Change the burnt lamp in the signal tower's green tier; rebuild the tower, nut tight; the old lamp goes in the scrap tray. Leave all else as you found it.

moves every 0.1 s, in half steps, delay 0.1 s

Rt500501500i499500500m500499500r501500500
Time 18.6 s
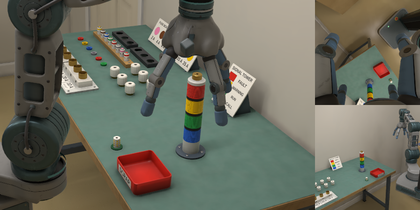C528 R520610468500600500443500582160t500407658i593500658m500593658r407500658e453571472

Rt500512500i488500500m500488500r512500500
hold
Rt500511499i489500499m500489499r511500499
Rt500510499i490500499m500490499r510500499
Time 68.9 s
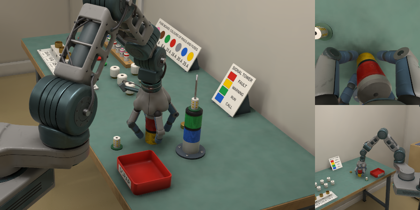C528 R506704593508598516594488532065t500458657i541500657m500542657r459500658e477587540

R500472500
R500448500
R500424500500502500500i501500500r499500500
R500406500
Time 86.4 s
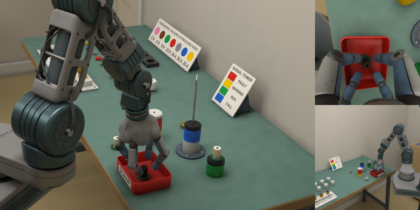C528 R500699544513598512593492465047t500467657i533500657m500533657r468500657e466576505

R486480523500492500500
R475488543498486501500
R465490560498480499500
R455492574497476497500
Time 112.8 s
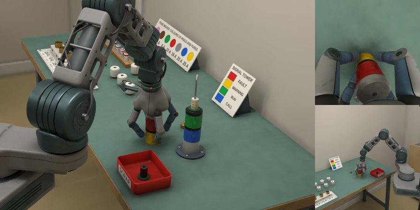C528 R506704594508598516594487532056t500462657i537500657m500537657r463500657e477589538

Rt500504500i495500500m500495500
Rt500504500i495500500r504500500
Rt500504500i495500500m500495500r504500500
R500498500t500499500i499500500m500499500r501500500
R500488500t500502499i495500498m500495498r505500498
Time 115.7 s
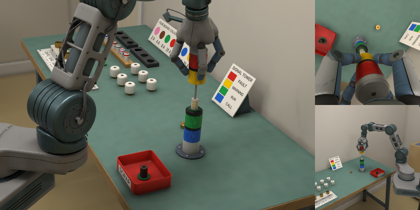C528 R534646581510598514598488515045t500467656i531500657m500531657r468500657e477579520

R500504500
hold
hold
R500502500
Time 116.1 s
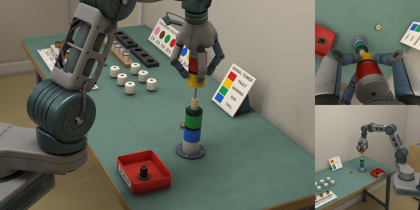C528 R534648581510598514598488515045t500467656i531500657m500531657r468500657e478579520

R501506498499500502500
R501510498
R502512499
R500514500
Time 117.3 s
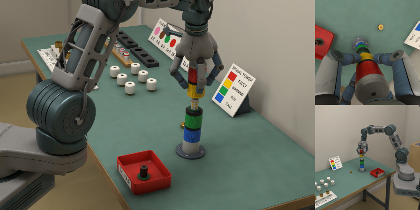C528 R535657581509599514598489515045t500467656i531500657m500531657r468500657e479580521

R500524500
R500520500
R500520500
R499520498i488499496r512499496
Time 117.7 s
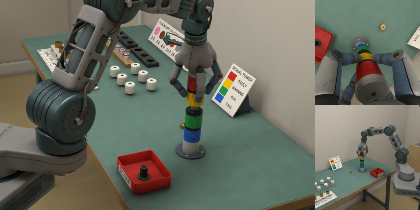C528 R535663581509599514598489515045t500467656i531500657m500531657r468500657e480581522

R499518498i488499496r512499496
R500516500i488499496r512499496
R500514500i488499496r512499496
R500510500i488499496r512499496
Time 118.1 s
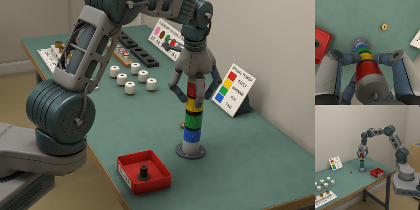C528 R535668580509599514598489515045t500467656i531500657m500531657r468500657e481582522

Rt500505499i491499497m500492498r509499497
Rt500502500i497500499m500497499r503500499
Rt500499500i501500500m500501500r499500500
Rt500497500i503500500m500503500r497500500
Rt500495500i505500500m500505500r495500500
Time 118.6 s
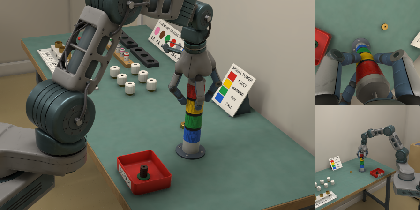C528 R535668580509599514598489515048t500466657i533500657m500533657r466500657e481582522

Rt500492500i509500500m500509500r492500500
Rt500495500i507500500m500507500r494500500
hold
R500498500
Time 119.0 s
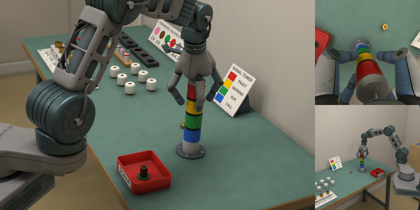C528 R535668580509599514598489515063t500459657i541500657m500541657r459500657e481582522

R500488500
R498474501
R498450501
R500430500
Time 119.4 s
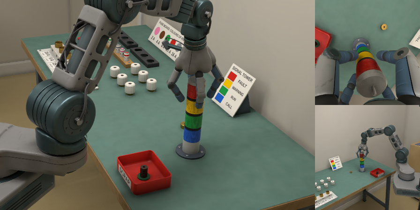C528 R534665580509599514598489515063t500459657i541500657m500541657r459500657e480581522

R501412502
R501406502t500505500i494500500m500495500r505500500e494494495
R500420508t500500501i498500500m500498500r502500500e501500502
R501442518t500503499i493500498m500493498r507500498
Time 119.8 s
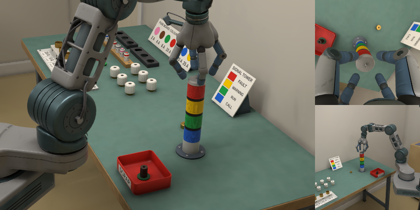C528 R535644581510599514598488515058t500462657i538500657m500539657r461500657e478579520

R502472541t500504500i495500500m500496500r504500500
R502500564
R501526581t500503501i497500501m500498501r502500501
R501542591t500504501i497500501m500497501r503500501
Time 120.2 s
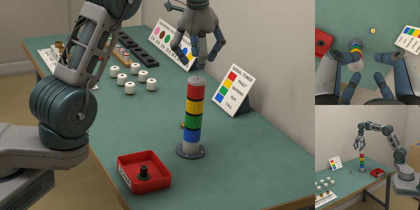C528 R535642591509599514598489515051t500465657i534500657m500535657r465500657e480581527

R501558589500498500500t500501500i498500500m500499500r501500500
R501570581t500505498i493500498m500493498r507500498
R501582566496496501500t500502499i497500499m500498499r502500499
R497590553494494502500t500505499i494500498m500494498r506500498
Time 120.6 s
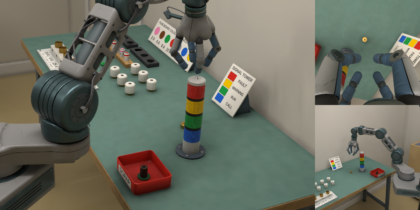C528 R535655609508599513598490516043t500469657i530500657m500531657r469500656e484588543

R495600539494492502500t500506498i491500497m500491497r509500497e515548546
R495602524493490504500t500498501i503500501m500503501r497500501
R493604512491488505500t500496502m500504502r496500502
R492604507491488505500
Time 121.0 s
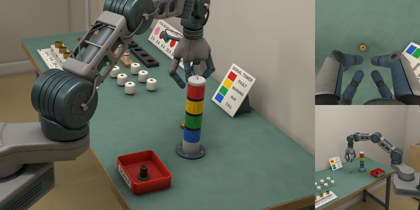C528 R534676616504600507597494523037t500471656i526500656m500527656r473500655e487599554

R492596500493490504500
R494580495493492504500
R494558495494494502500
R495536497496496501500
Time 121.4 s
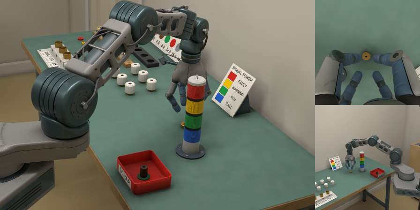C528 R532695616500600501595499530043t500468658i531500657m500531657r469500657e490607560

hold
R502502499
R500500500
hold
R500502500
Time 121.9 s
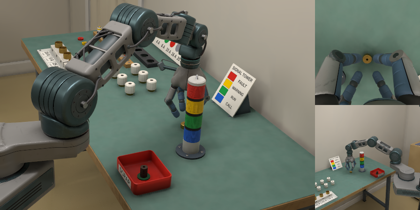C528 R532698616500600500595500531043t500468658i531500657m500531657r469500657e490610561

R500510500
R500520500500498500500
R498534501e502518501
R498542501t500501499e505526503
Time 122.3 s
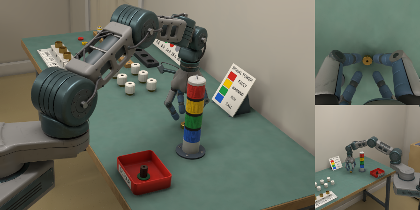C528 R532702616500600500595500532043t500468658i531500657m500531657r469500657e491611562

R500536500t500504499i495500499m500495499r505500499
R500524500t500502500i498500500m500498500r502500500
R500512500t500503499i496500499m500496499r504500499
Rt500499500i501500500m500501500r499500500
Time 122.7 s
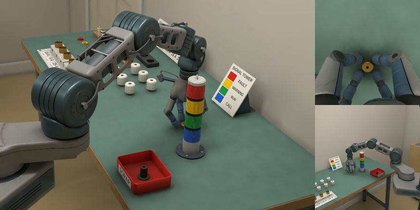C528 R532708616500600500595500532038t500471657i528500657m500528657r472500657e492615562

Rt500500501i501500501m500501501r499500501
Rt500499501i501500501m500501501r499500501
Rt500504501i496500501m500497501r503500501
Rt500506500i495500500m500495500r505500500
Rt500506500i495500500m500495500r505500500
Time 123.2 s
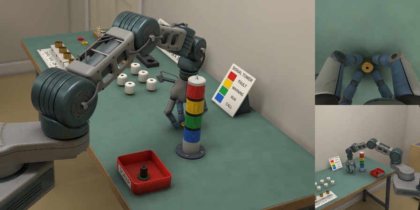C528 R532709616500600500595500532034t500474658i526500658m500527658r473500658e492615563

Rt500506500i494500500m500495500r505500500
Rt500506500i495500500m500495500r505500500
Rt500506500i495500500m500495500r505500500
Rt500501500i499500500m500499500r503500500
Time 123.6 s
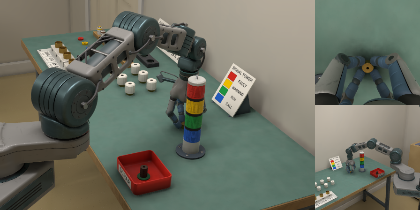C528 R532709616500600500595500532024t500479658i522500658m500523658r478500658e492615563

Rt500505497i493500497m500493497r506500497
R500500500t500509495i487500494m500487494r512500494
R500492500500498500500t500512494i483500491m500483491r516500492
R500480500500492500500
R500470500500472500500m500484492
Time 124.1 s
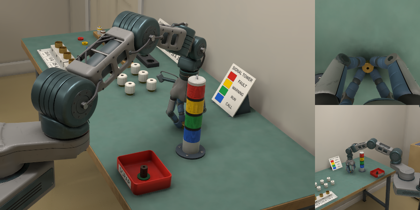C528 R532708616500600500595500533022t500481658i520500658m500522658r479500657e492615562

R500464500500446500500
R500454500500420500500i485500493
R499442498500402500500
R499436496500392500500e496480485
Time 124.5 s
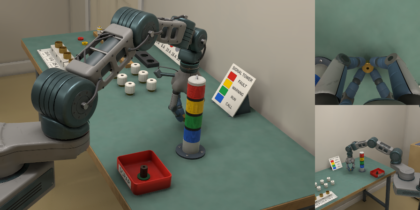C528 R532700616500600500576500565022t500481658i520500657m500521657r479500657e491611561

R501434496500390500500e497486484
R501434496500388500500e499486488
R501434496498388501500e496484493
R500434494498388501500e495484491
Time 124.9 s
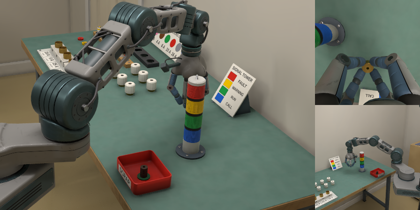C528 R532686615500600501506499600022t500481658i520500657m500521657r479500657e490607557

R500434492500388500500e499488488
R501432489500388500500e497486488
R501430487500388500500e499486490
R500430485500386500500e499480490
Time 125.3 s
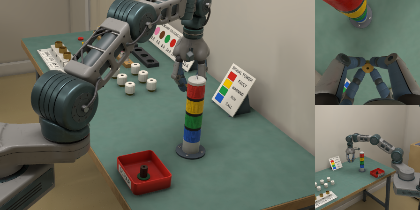C528 R532672613500600500430500572022t500481658i520500657m500521657r479500657e489604555

R502428479500388500500e495466489
R502426470500388500500e500468479
R502426462498394501500e499460473
R507430440500416500500e491448461
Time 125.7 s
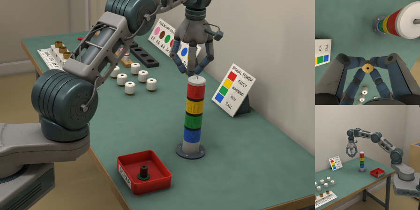C528 R532654608500600500401500487022t500481658i520500657m500521657r479500657e489596550

R507440425500440500500e485440448
R506454413500468500500
R507466408
R506484419
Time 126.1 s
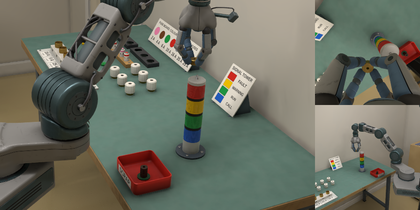C528 R534642591500600500413500451022t500481658i520500657m500521657r479500657e487586536

R504498441
R501512468
R501518487
R499514498
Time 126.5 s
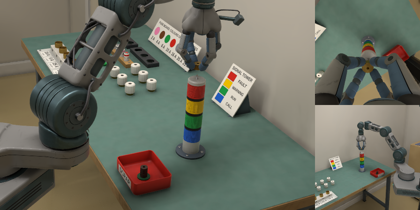C528 R535642581500600500413500451022t500481658i520500657m500521657r479500657e487586529

hold
hold
hold
R500502500
R502504499
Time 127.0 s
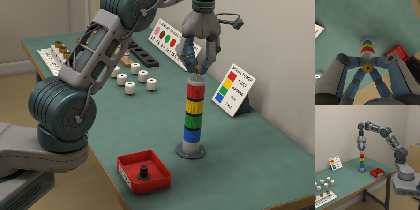C528 R535643581500600500412500452022t500481658i520500657m500521657r479500657e488587528

R502508499
R501510502
R500510500
R500510500
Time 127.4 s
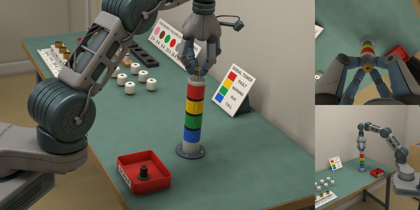C528 R535645581500600500412500452022t500481658i520500657m500521657r479500657e489589528

R500510500
R500508500
R500508500
R500508500
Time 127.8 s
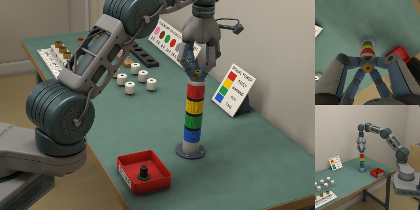C528 R535647581500600500412500452022t500481658i520500657m500521657r479500657e490591527

hold
hold
R501504502500548500500i483501491m500483491r516501491
R501504502501596502500i482501491m500481491r518501491
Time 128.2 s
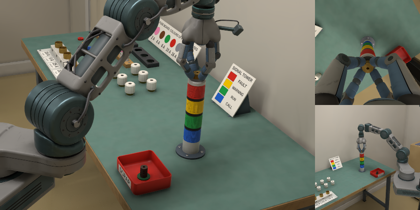C528 R535648581500600500412500452022t500481657i520500657m500521657r479500657e490592527

R501502502501616502500t500512495i482501491
R501502502498618501500i482501491
R501502502498620501500e481486506
R501504502500620500500
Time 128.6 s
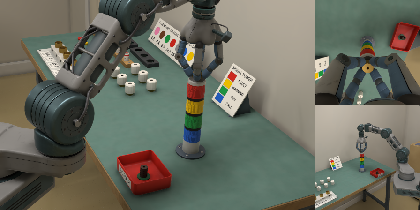C528 R535648580499600500403499526021t500481658i520500657m500521657r480500657e487590527

R501504502500618500500
R501502502500618500500
R501504504500620500500
R501504504500620500500
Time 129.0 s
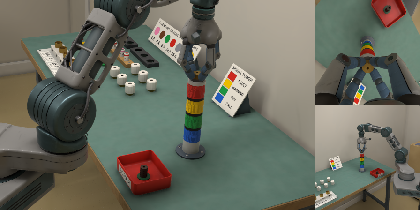C528 R535648580500600501457499590021t500481658i520500657m500521657r480500657e485585528

R503504503500618500500e497496505
R503504503500618500500
R503504503500620500500
R503504503500620500500
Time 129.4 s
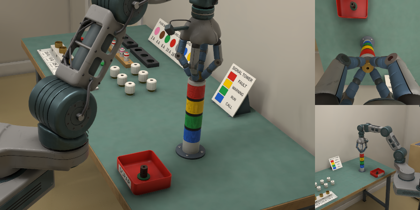C528 R534648580500600501541500591021t500481658i520500657m500521657r480500657e483584529

R503504503500618500500
R503504503500618500500e499498502
R502504501500620500500
R504504501500620500500
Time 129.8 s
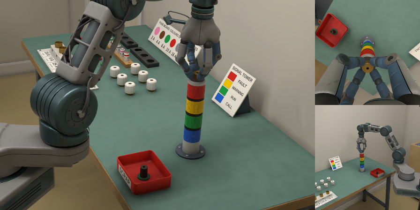C528 R534648580500600500596500527021t500481658i520500657m500521657r480500657e482582531

R504504501500620500500
R504504501499620498500
R502504501499620498500e495498506
R502504501500618500500
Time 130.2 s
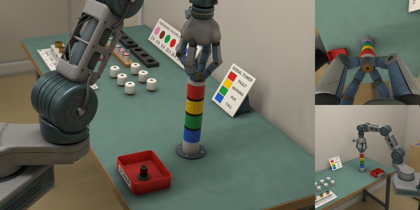C528 R534648581500600500582500443021t500481658i520500657m500521657r480500657e481581532

R504504499502618499500
R502504499500620500500t500509495i486500493m501486493r513500493
R502504499500620500500t500503499i495500498m500495498r505500498
R502504499500612500500t500499500i501500500m500501500r499500500
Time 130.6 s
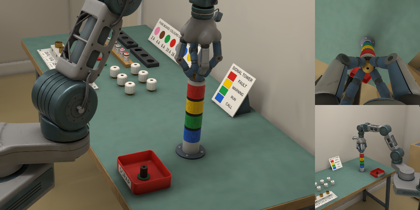C528 R534648581500600500510500401021t500481658i520500657m500521657r479500657e481580533

R502504499500570500500t500497500i503500500m500503500r497500500
R502504499498518501500t500495500i505500500m500505500r495500500
R500504500498456501500t500491500i508500500m500508500r492500500e505506496
R498500501500410500500t500494500i505500500m500505500r493500500
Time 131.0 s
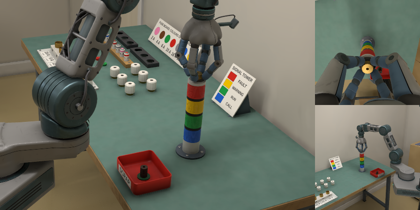C528 R535649580500600500460500408028t500477658i523500657m500524658r476500657e480580534

R500498500502388499500m500502500r498500500
R500500500500382500500m500499500
R500500500500382500500
R500500500500382500500
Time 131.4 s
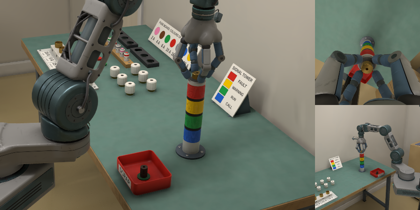C528 R535649581500600500544500410038t500472658i528500658m500529658r471500657e481581533

R500500500500382500500e505508490
R500500500500382500500
R500500500500382500500
R500500500500382500500
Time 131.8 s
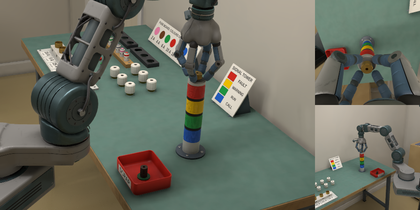C528 R535649581500600500594499465037t500472658i528500658m500528658r472500657e482582531

R500500500500384500500
R500500500500384500500
R500500500500382500500e508510493
R500500500500382500500
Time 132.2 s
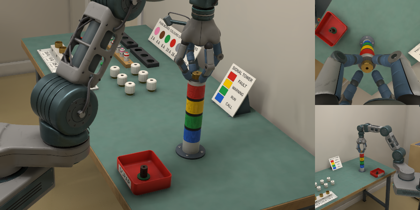C528 R535649581500600500587499549037t500472658i528500658m500528658r472500657e482582530

R499500498500382500500
R500500500500382500500
R501500502500384500500
R500500500500384500500
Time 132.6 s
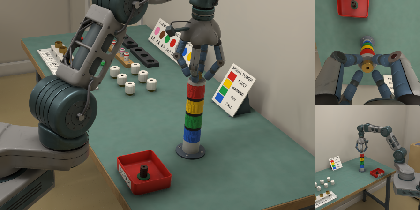C528 R535649581500600501518499598037t500472658i528500658m500528658r472500657e484584529

R500500500500382500500
R500500500500382500500e509516495
R500500500500382500500
R500500500500384500500e507520494
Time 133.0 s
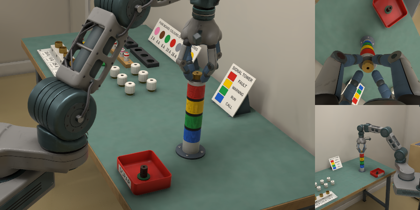C528 R535649581499600500437499577037t500472658i528500658m500528658r472500657e485586528

R500500500500384500500
R501500502500382500500
R500500500500382500500
R499502498500392500500
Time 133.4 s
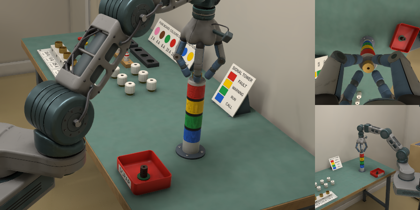C528 R535648581499600500400499501037t500472658i528500658m500528658r472500657e488591528

R499502498500432500500
hold
hold
hold
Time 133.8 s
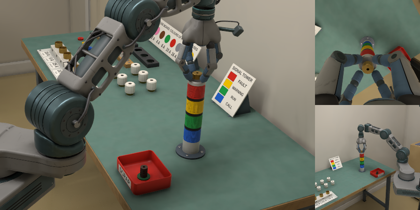C528 R535649580500600499413499451037t500472658i528500658m500528658r472500657e491593528

R498498501t500506500i495500500m500494500r505500500
R499496502
R499496502t500506500i495500500m500494500r505500500
Rt500506500i495500500m500494500r505500500
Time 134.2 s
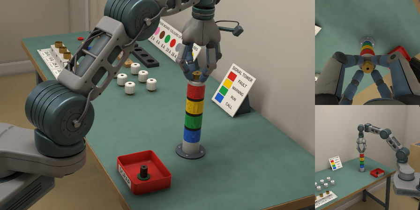C528 R535648581500600499413499451030t500476658i525500658m500524658r475500657e490592528

Rt500506500i498500500m500499500r505500500
R500500500502510499500t500504500i500500499m500500499r505500500
R500500500500550500500t500504498i495500498m500493497r503500498
R499500498500592500500t500508496i487500495m500485494r509500495
